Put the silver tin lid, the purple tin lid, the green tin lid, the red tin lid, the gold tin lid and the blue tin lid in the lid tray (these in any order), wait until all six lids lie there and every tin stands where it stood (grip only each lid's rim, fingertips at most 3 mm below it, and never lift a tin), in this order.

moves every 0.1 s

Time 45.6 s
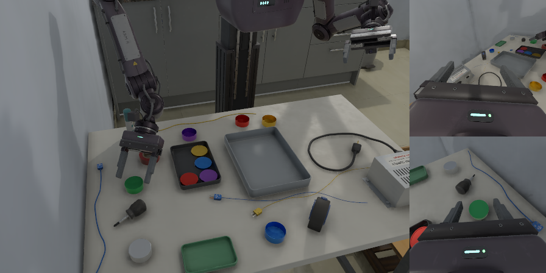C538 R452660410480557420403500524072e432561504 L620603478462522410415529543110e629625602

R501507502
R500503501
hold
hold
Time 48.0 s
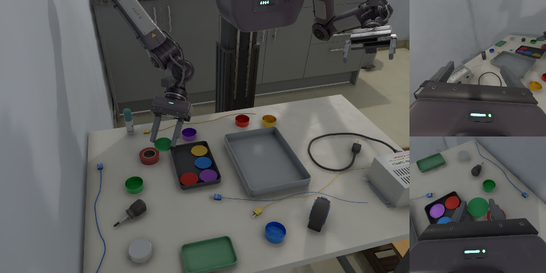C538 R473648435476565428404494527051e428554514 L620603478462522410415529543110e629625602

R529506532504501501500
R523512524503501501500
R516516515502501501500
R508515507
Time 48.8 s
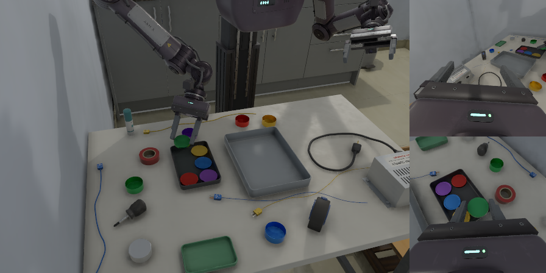C538 R483656446473568432404490528051e432561504 L620603478462522410415529543110e629625602

hold
R500499500
hold
hold
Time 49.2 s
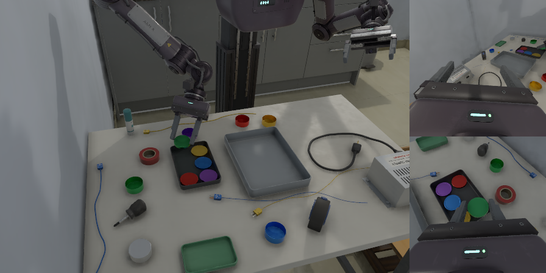C538 R483656445473568431404491528051e432561504 L620603478462522410415529543110e629625602

hold
hold
Re501497498
hold
hold
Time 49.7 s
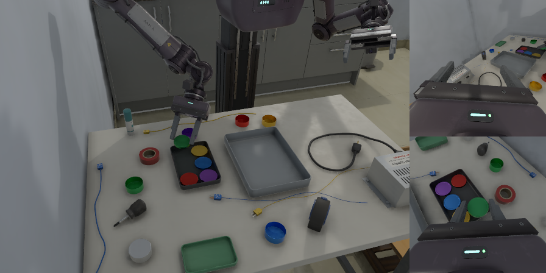C538 R483656445473568432404490528051e432560503 L620603478462522410415529543110e629625602

R504502498502499499500
R503504497505499500500
R497504497507501501500
R495505498508502502500
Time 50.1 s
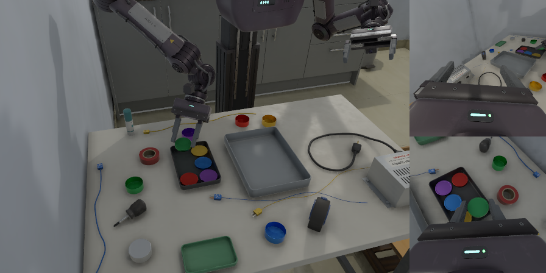C538 R484657443473573437404488527051e433562502 L620603478462522410415529543110e629625602

R495507499509501503500e508515486
R497508499509501502500
R498510501510501502500
R499508500506501502500
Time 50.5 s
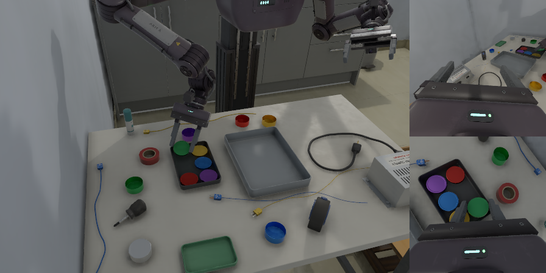C538 R483661443470579447405482526051e436568496 L620603478462522410415529543110e629625602

R500509501503500501500
R500508502
R500505501
hold
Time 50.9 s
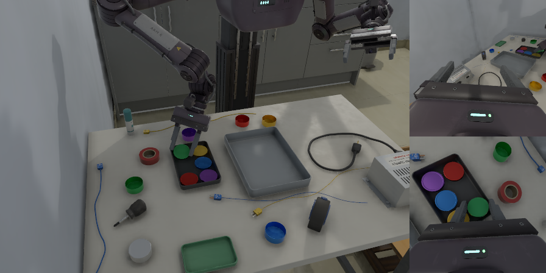C538 R483664443470580448405481526051e437569495 L620603478462522410415529543110e629625602

hold
R500499501500500500514
R500499501500500500506
hold
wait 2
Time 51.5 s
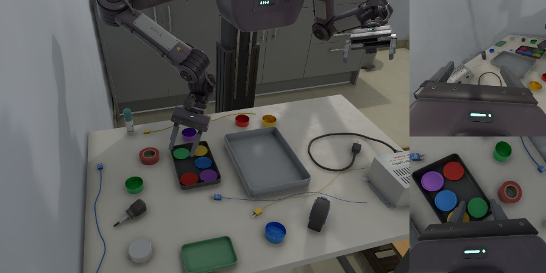C538 R483664443470580448405481525057e437569495 L620603478462522410415529543110e629625602

hold
hold
R500495501
R500489501
R499481496
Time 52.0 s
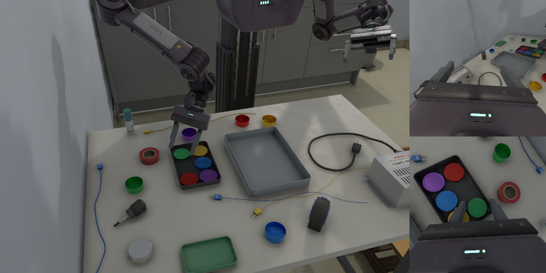C538 R483662443470580448405481525057e436569495 L620603478462522410415529543110e629625602

R497475488498500500500
R494475475496500499500
R492478461493500499500
R489482453491501499500
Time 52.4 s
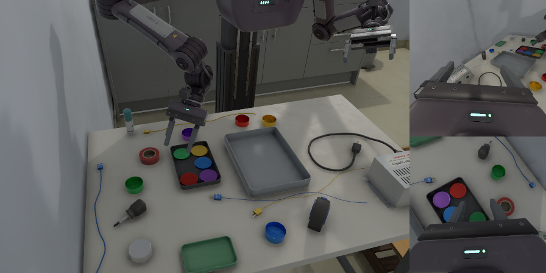C538 R480652431471577444405484526057e435565497 L620603478462522410415529543110e629625602

R489486450490500498500
R489490449490499498500
R488492448489499498500
R488494448489499498500
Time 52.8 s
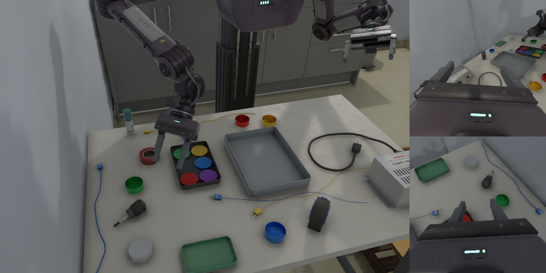C538 R475648408473569433405490528057e435565497 L620603478462522410415529543110e629625602

R488496449489499498500
R489498449490499498500
R489500449490499499500
R489502450491499499500
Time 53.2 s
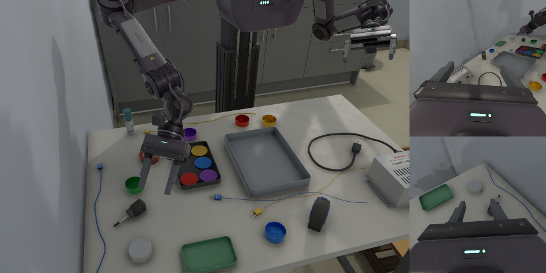C538 R471647388475561424404496528057e439571492 L620603478462522410415529543110e629625602

R490506452493499499500
R491509459
R493513468498499500500
R496512478
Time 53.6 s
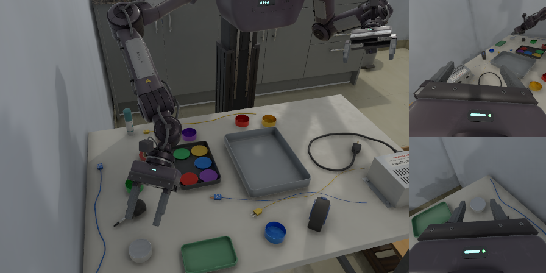C538 R466650368477555420404500528057e447580485 L620603478462522410415529543110e629625602

R498510489
R499507497
R500503500
hold
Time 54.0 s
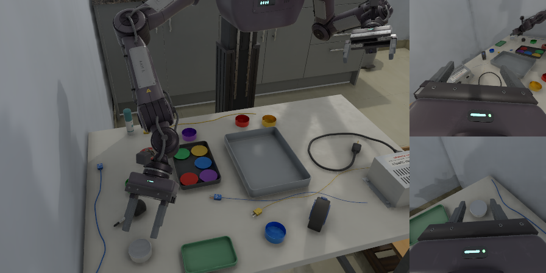C538 R465655362477554419404500527057e450583483 L620603478462522410415529543110e629625602

hold
R500503497500500500515
R499507493
R499511493
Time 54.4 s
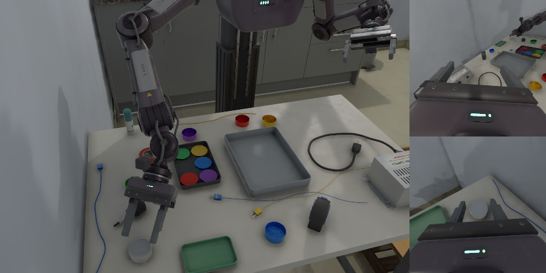C538 R464657360477554419404500527057e452584481 L620603478462522410415529543110e629625602

R499513495
R500512498499501500500
R500510500
R500507502500500500500
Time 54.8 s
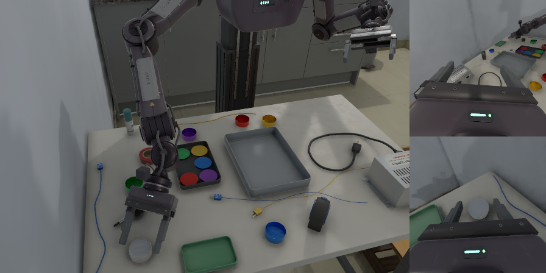C538 R464663359476554419404500528072e456588479 L620603478462522410415529543110e629625602

R501503502
hold
R500500501
hold
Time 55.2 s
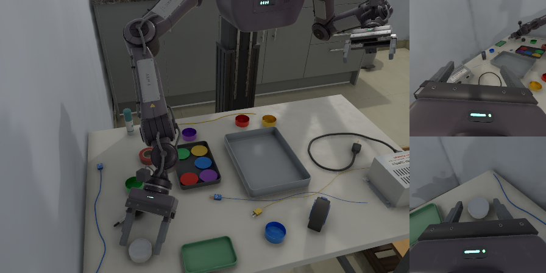C538 R464664359477554419404500528072e456588479 L620603478462522410415529543110e629625602

hold
R500498502500500500475
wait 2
R501498501
hold
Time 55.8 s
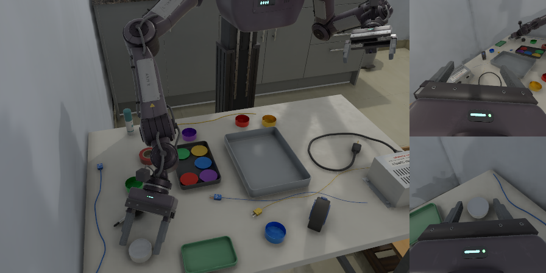C538 R464664359477554419404500528065e456588479 L620603478462522410415529543110e629625602

hold
hold
hold
R500498501500500500494
R500492501
